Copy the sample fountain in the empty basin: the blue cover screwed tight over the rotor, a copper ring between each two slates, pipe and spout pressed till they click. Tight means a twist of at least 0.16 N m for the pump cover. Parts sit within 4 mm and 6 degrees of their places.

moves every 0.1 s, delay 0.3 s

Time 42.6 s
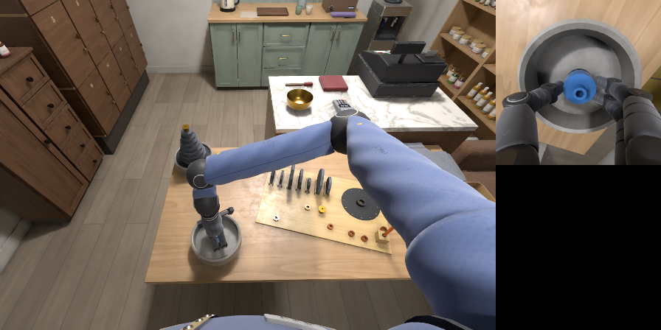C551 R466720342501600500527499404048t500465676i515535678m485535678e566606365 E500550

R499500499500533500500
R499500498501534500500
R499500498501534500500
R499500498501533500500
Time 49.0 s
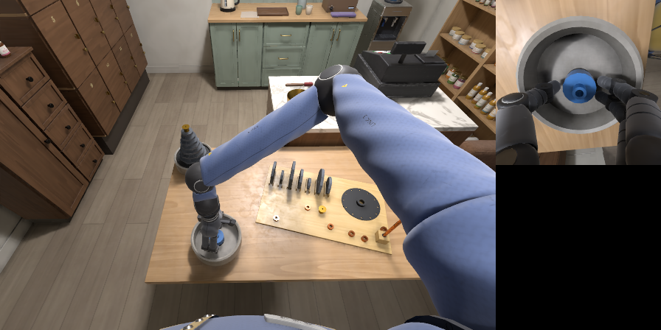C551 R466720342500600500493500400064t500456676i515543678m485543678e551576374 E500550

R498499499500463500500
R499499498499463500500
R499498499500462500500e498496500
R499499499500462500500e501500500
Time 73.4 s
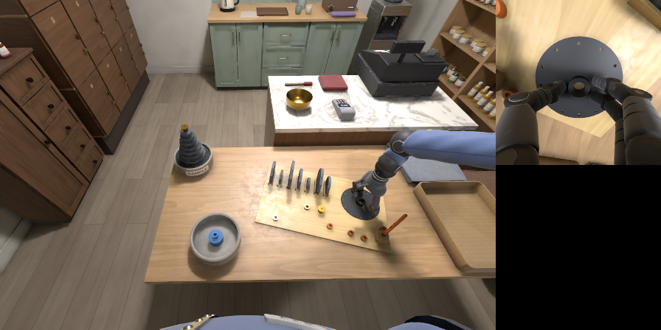C551 R626725383500600499481501598041t500468676i515532677m485531678e671574309 E500550

Rt500504500i500496500m500496500
Rt500499500m500496500
Ri500496500m500501500
Rm500501500
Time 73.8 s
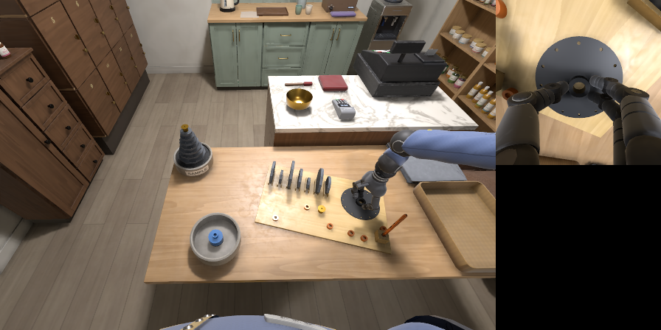C551 R626725383500600499481501598034t500472676i515528677m485527678e671574309 E500550

Ri500496501
Ri500501500m500499500
Rt500506499i500497499m500495499
Rt500508498i500496498m500493498
hold
Rt500508498i500494498m500493498
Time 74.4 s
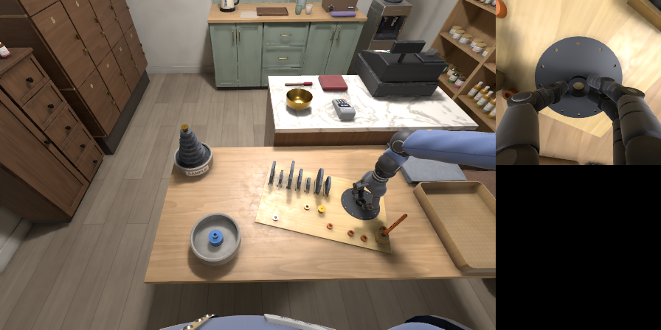C551 R626725383500600499481501598032t500471676i515525678m485526678e671574309 E500550

Rt500509497i500493498m500492498
Rt500511497i500491498m500491498
hold
Rt500512496m500490497
Ri500491497
Rt500513496i500490497m500489497
R499498498
hold
Rt500514496
Ri500489497m500489497
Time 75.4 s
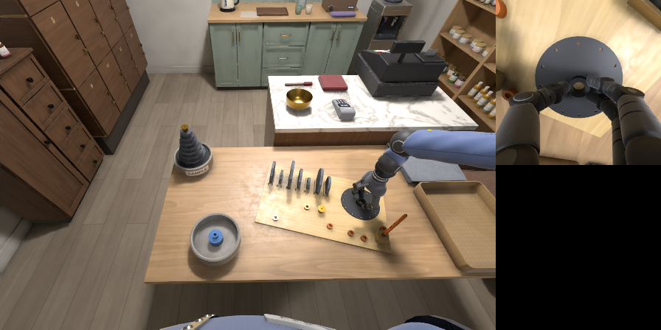C551 R626725383500600499481500598028t500473676i515523677m485524678e671574308 E500550

Rt500515495m500488496
R499492499
R499484499i500488496
R492478495500499500500m500487496
R481475487500497500500t500516494
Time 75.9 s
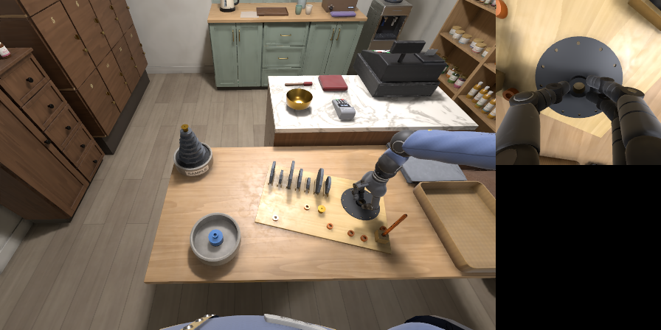C551 R626725383500600499481501598028t500474676i515523678m485524678e671573308 E500550

R467479477500495499500i500487496
R455486468500494499500e499498502
R447492464500493500500e496501506
R445493463500493500500e494503509
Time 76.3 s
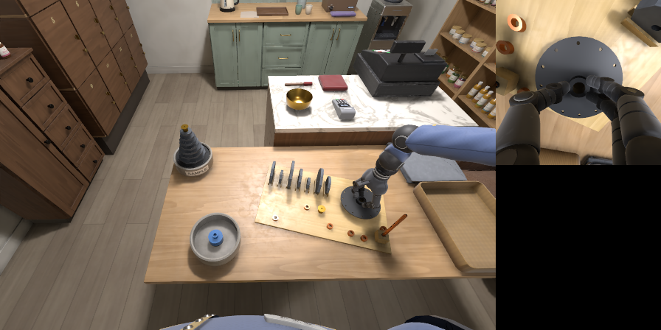C551 R619716378500600500477500597027t500474676i515523678m485524678e673570305 E500550

R446494463499492500500e492505512
R446493463499492501500e489505515
R445493464499492501500
R443493465499492500500
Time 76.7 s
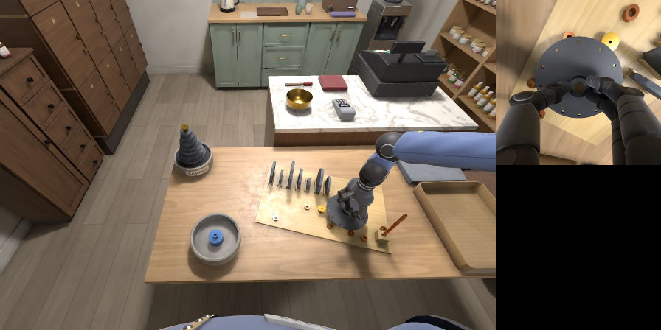C551 R597713363501600500467500594027t500474676i515523678m485524678e671571309 E500550

R441493467499492500500e477511529
R440493471500492500500e472509534
R439492474500492500500e466510538
R438492477499492500500e459512541
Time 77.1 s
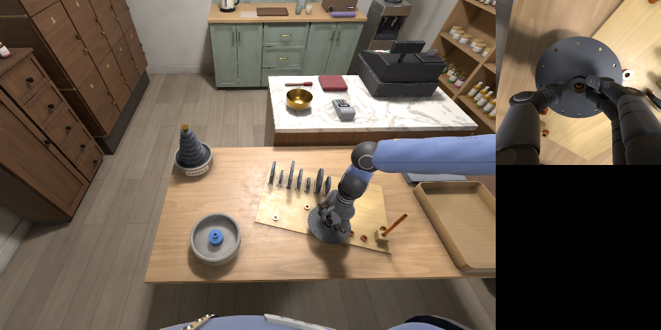C551 R573711349501600500456500590027t500474676i515523678m485524678e664574320 E500550

R437493481499492500500e454512542
R436493485500492500500e448510543
R435492489500492500500e443510542
R435492492499492500500e440509539
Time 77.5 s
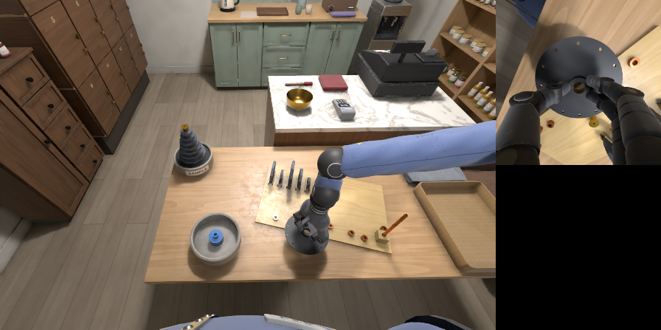C551 R548708340500600500446500584027t500474676i515523678m485524678e646579338 E500550

R435492496499492500500e438508535
R435493499500492500500e437505532
R435493501500492500500e436503528
R434492504500492501500e437502523
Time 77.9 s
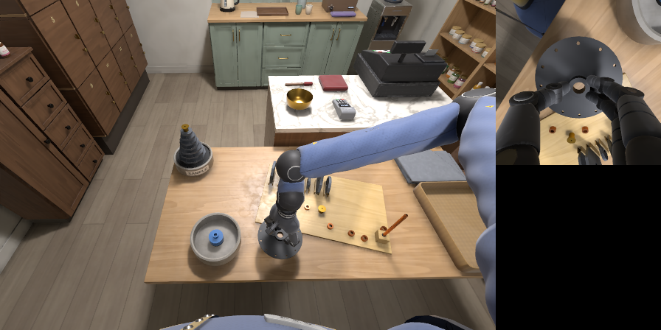C551 R521705337501600500436501577027t500474676i515523678m485524678e619583356 E500550

R434492505500492501500e436501519
R435493504501492500500e436502516
R437493504501493500500e435485517
R442494504500493501500e436474514
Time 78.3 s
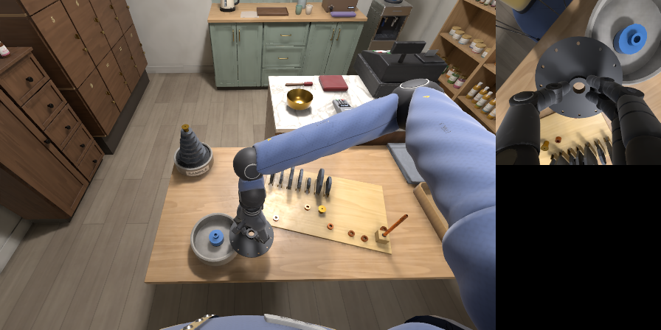C551 R491703339501600500426501568027t500474676i515523678m485524678e591584367 E500550

R453499503500494501500e446469511
R468509501500496501500e463484505
R483515501
R495515500
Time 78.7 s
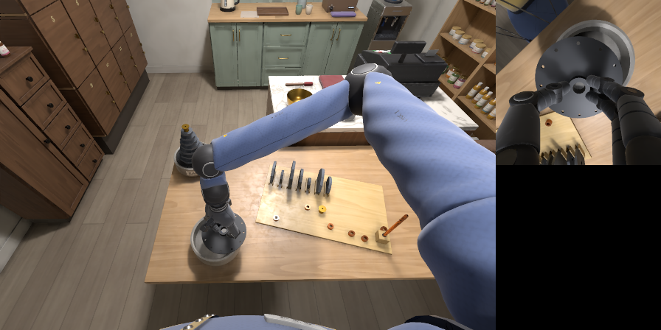C551 R471702341501600500421501561027t500474676i515523678m485524678e564575374 E500550

R500510499
hold
hold
hold
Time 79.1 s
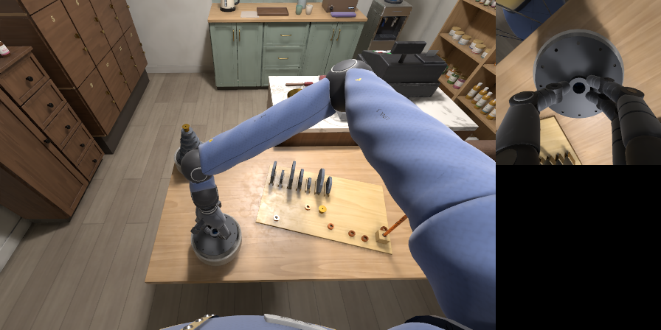C551 R467708341500600500420500560027t500474676i515523678m485524678e559577374 E500550

hold
hold
R500499500
hold
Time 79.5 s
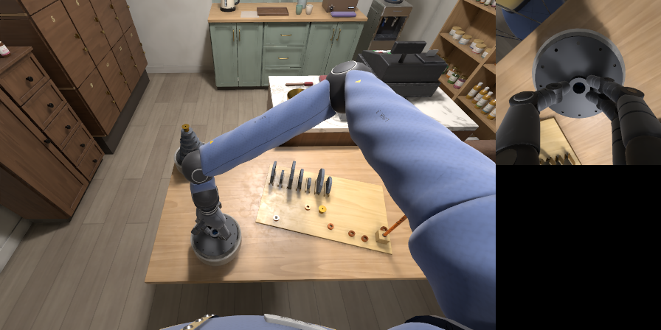C551 R466708341500600500420500560027t500474676i515523678m485524678e559577374 E500550

hold
R499499499
hold
hold
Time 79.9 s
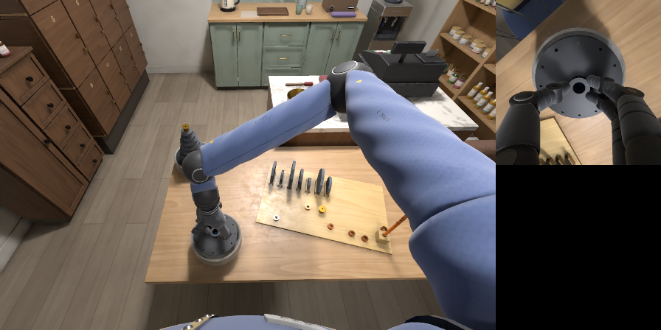C551 R467708341500600500420500560027t500474676i515523678m485524678e559577374 E500550

R499500499
R499503498
R499504498
R499504499
R499504499
R499505498
R499505498
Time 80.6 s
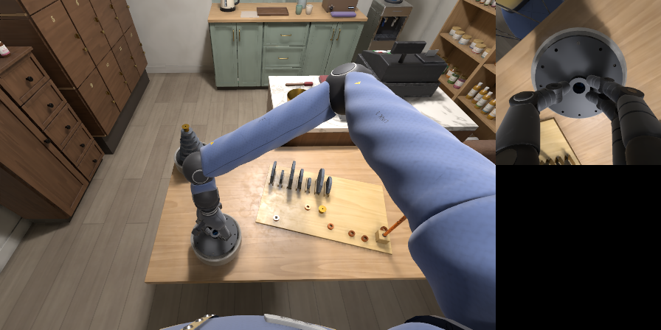C551 R467710341500600500420500560027t500474676i515523678m485524678e559579373 E500550

R499504499
R499504499
R499504499
R499504499
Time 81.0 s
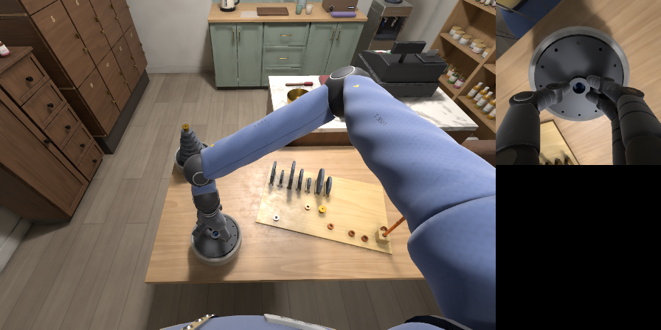C551 R467712341500600500420500560027t500474676i515523678m485524678e559581373 E500550

R500504500
R500503499
R499499499
hold
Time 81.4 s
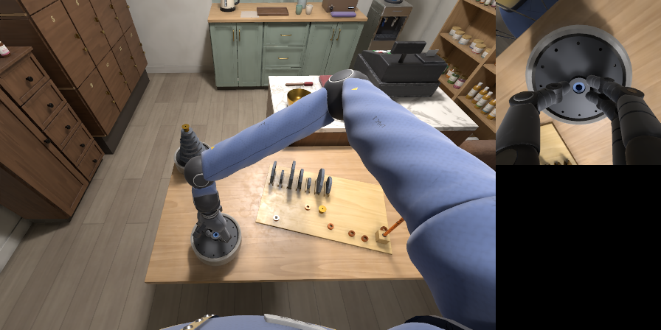C551 R466714341500600500420500560027t500474676i515523678m485524678e559582373 E500550

hold
hold
hold
hold
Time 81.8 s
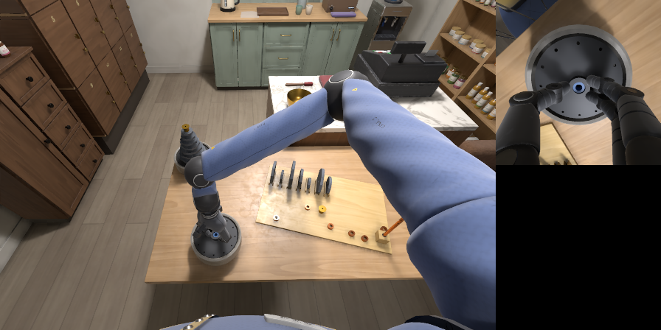C551 R466714341500600500420500560027t500474676i515523678m485524678e559582373 E500550

R500499499500500499500t500510497i500492498m500491498
R500498499t500502499i500498499m500498499
R499497499t500499500i500501500m500501500
R499496499t500498500i500502500m500502500
R499491499t500497500i500503500m500503500
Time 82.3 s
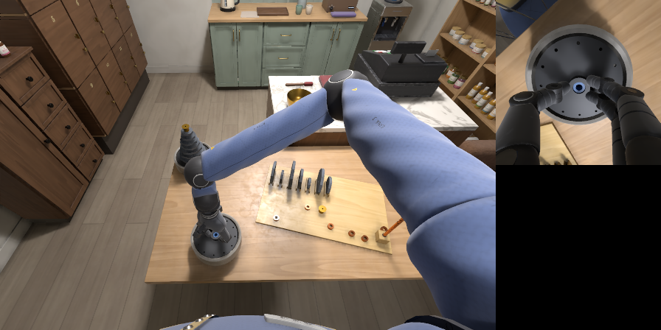C551 R467714341500600500420500560028t500473676i515523678m485525678e558582373 E500550

R499485499t500495500i500507500m500506500
R499480499t500494500i500508500m500507500
R499479499t500496500
hold
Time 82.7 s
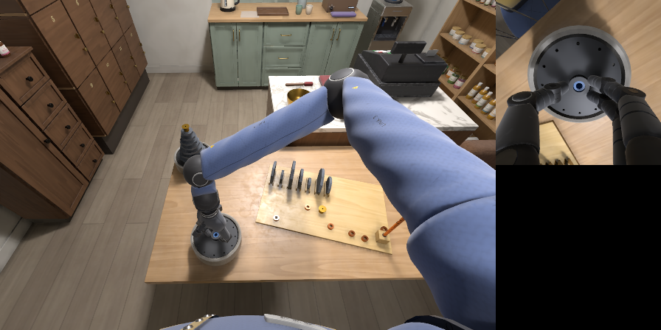C551 R467710341500600500420500560038t500468676i515529678m485530678e559580373 E500550

R499500499m500501500
R499504499
hold
hold
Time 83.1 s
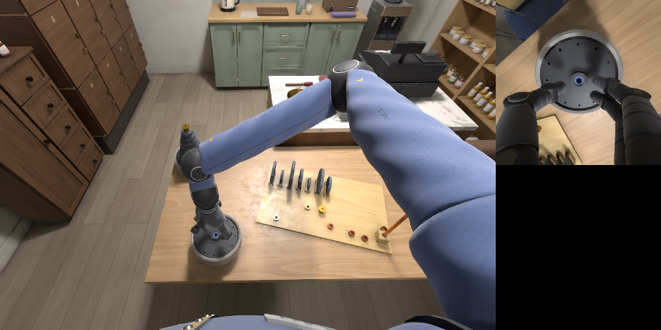C551 R467706341500600500420500560045t500466676i515533678m485534678e559577374 E500550

hold
Rt500497501i500503501m500503501
Rt500483505i500517504m500516504
Rt500467505i500537504m500533504
Rt500454501i500543501m500548500
Rt500458496i500540496m500537497
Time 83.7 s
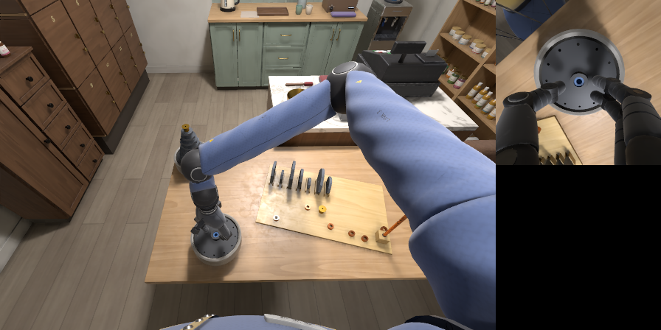C551 R467707341500600500420500560054t500461678i515538680m485538680e559577374 E500550

Rt500475495i500525495m500525495
Rt500488497m500512497
Rt500496498
Rt500498499
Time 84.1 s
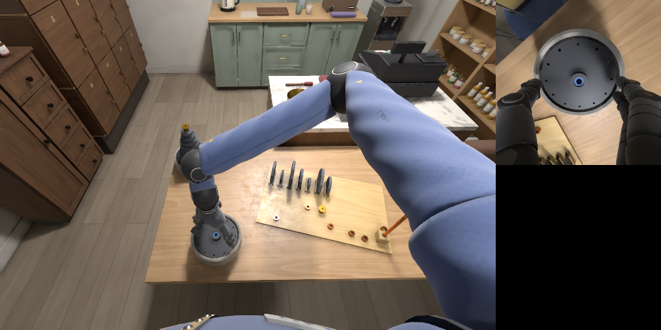C551 R467707341500600500420500560151t500412678i515586679m485584680e559577374 E500550

R499494499t500508500i500492500m500491500
R499484499t500512500i500488500m500488500e501487502
R500472499t500511500i500489500m500489500e504480503
R502463498501500501500t500509499i500489499m500490499e510475503
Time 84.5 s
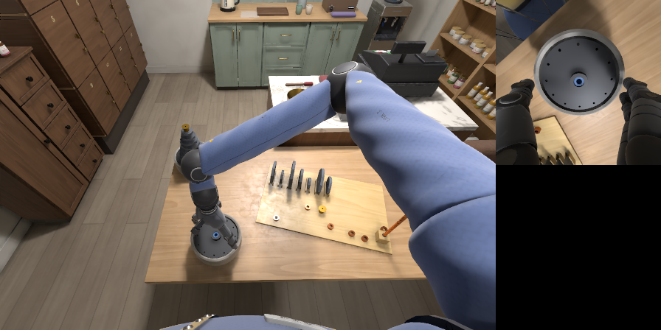C551 R467705341500600500420500560150t500413677i515585679m485585679e559577374 E500550

R506455499501501502500t500507499i500489499m500490499e516470502
R511447499500502502500t500506500i500489500m500490500e526464502
R518443499500503504500t500506500i500488500m500489500e540464499
R528444498500505506500t500507500i500487500m500488500e557466495
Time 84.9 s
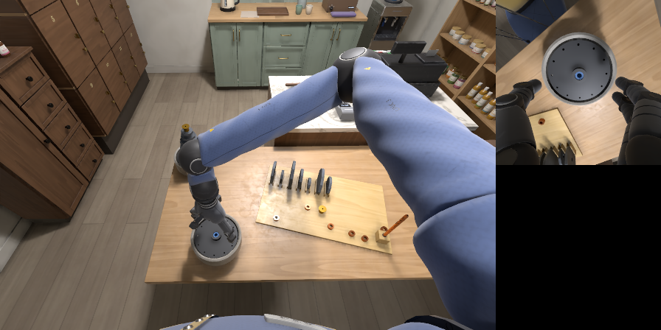C551 R468692341499600501420498561126t500424677i515572678m485573678e563566375 E500550

R535452498500506508500t500508500i500488500m500489500e565464489
R538464499500506508500t500508500i500488500m500488500e572471485
R539472499500506509500t500508500i500487498m500488500e578484478
R538479499500506509500t500509500i500493499m500488497
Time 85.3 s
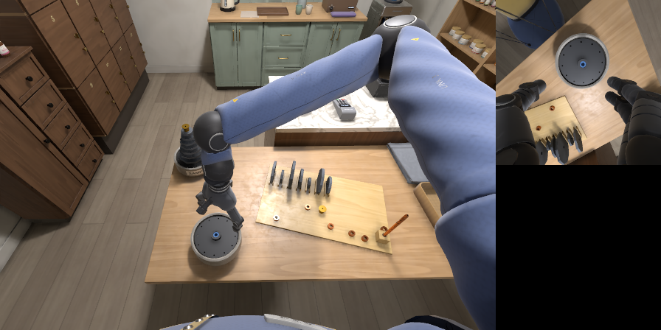C551 R479669341490599503425491566104t500432677i515557678m485559678e583550373 E500550

R537489498499506509500t500509500i500495499m500495500
R536489500499506509500t500510500i500498499m500496498
R536494499499506509500t500509500e575512459
R535497498500506508500t500501499i500498499
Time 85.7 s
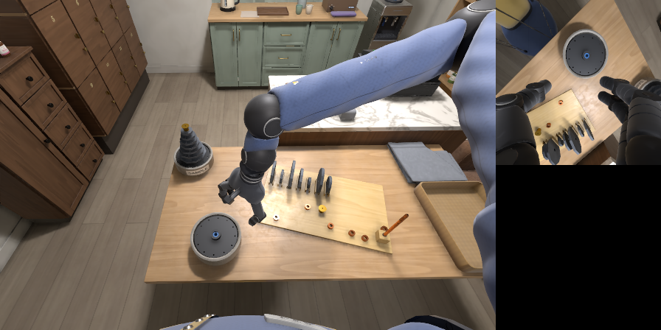C551 R495659341477597505433481572082t500442677i515547677m485546677e614546362 E500550

R534499498500505508500t500505499i500494498m500494498
R534500499499505509500t500505497i500500499m500500499
R535501499499505509500t500507500i500496500m500496500e567516437
R535503499499505509500t500502498i500503500m500503500e562514434
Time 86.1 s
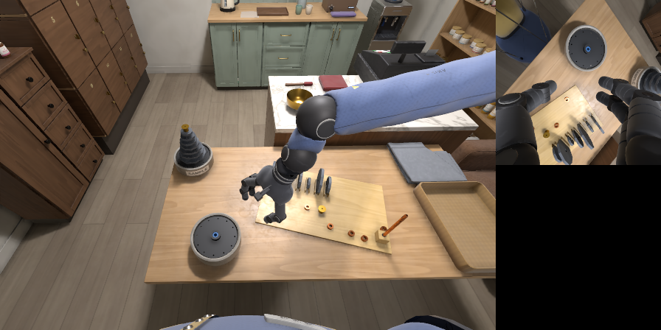C551 R509659341466594507442473577072t500449676i515544675m485544675e642552344 E500550

R535504499499505509500i500502500m500502500e556513431
R535504499499506509500
R536504499499506509500
R537505499498505510500
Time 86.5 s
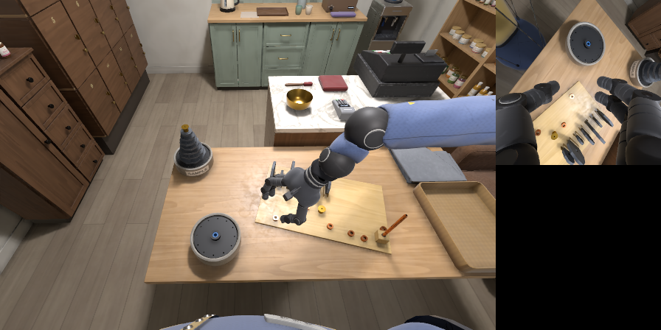C551 R524660341455589508452468582067t500454674i515543675m485543675e666558319 E500550

R538505500498505510500
R542505499498506511500
R546506499497506512500
R550507499497506513500
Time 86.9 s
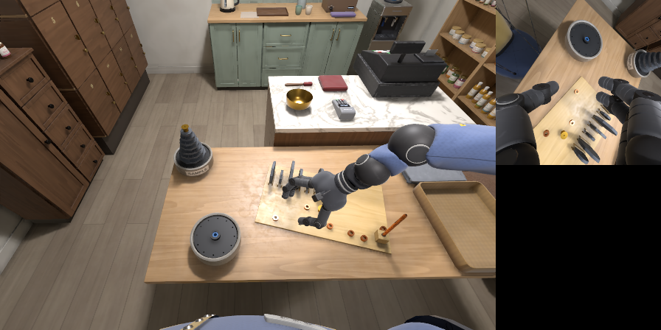C551 R539662341444582510463464586068t500454674i515544675m485544675e682562290 E500550

R556508499496507514500
R561509499495507516500
R563510499495507517500
R564510499495507517500
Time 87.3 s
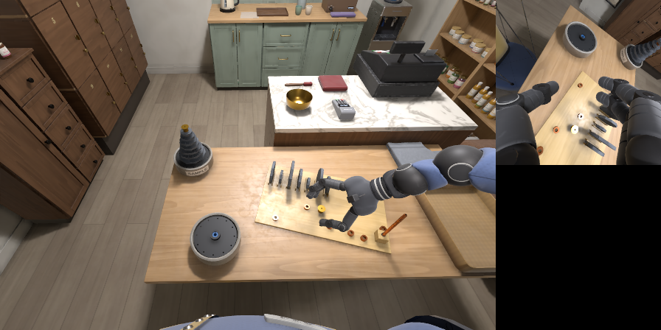C551 R560665341431571512478463590068t500454674i515544675m485544675e691561259 E500550

R563510499494506516500
R562509499494505516500
R562509500493505517500
R562510500493505517500
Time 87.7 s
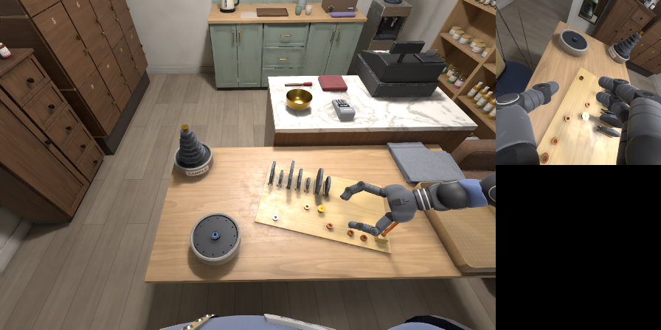C551 R590669341415551515498468595068t500454674i515544675m485544675e693558241 E500550

R562510499493504517500
R557510499493503516500
R543507500494502512500
R531506500495501510500
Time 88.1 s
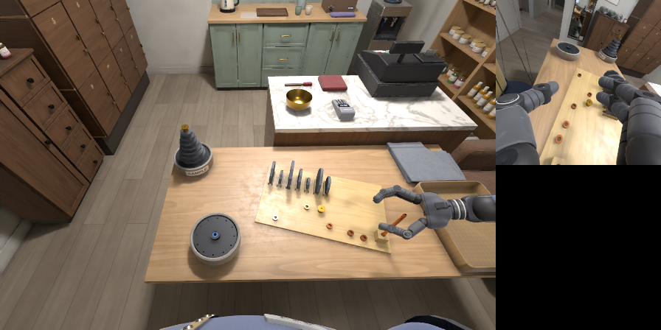C551 R614673341407533517510477597068t500454674i515544675m485544675e693559239 E500550

R525505500496501509500
R525504500497501508500
R518502500498501505500e498512517
R508502500498500503500
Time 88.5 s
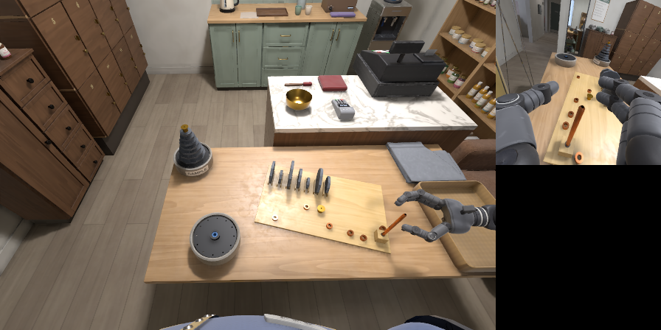C551 R631676340403520517515486598068t500454674i515544675m485544675e692562244 E500550

R504500501499500503500
R503500500
R502500499499501502500
R503499500499501502500
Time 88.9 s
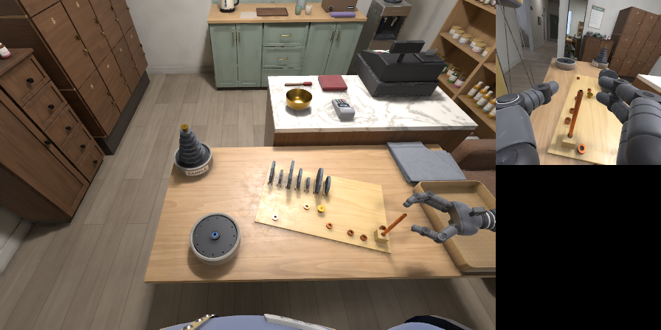C551 R637677341403514517516489598068t500454674i515544675m485544675e692565248 E500550

R503499499499500502500
R502499499499500502500
R501499499499500502500
R502499500499500502500
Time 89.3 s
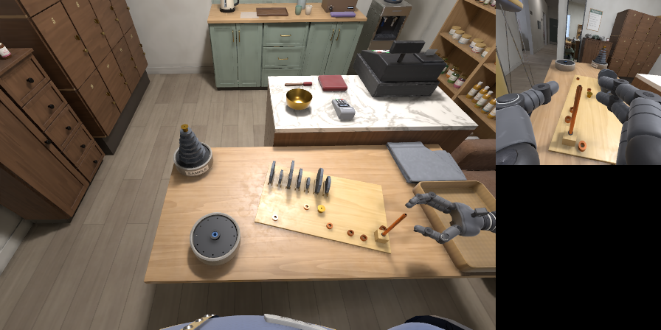C551 R640678341402512517516491598068t500454674i515544675m485544675e691568250 E500550

R502499499
R502500498500500502500
R500499500500500502500
R501500499499500502500
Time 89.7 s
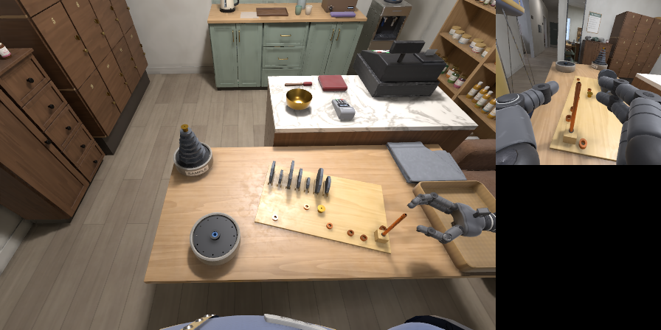C551 R643679341402510517516493598068t500454674i515544675m485544675e691573251 E500550

R502500499499501502500
R502500499499501502500
R500500500499500502500
R500500500500500502500
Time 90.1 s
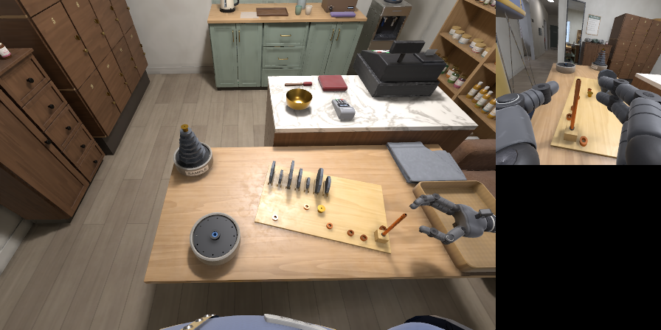C551 R645680340402508518517495598068t500454674i515544675m485544675e690579251 E500550

R502501500500500502500
R503509500499500503500
R502520501498500504500e489543490
R500529501498500504500e486546493
